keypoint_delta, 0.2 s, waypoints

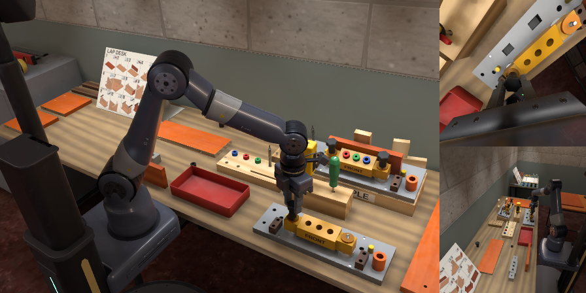R 137 775 860, 1 100 0, 48 0 -88, 34. Base. Camera 899, -5 55 84, 100 9 0

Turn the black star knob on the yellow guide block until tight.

R500500499515500518482501484 B500500500
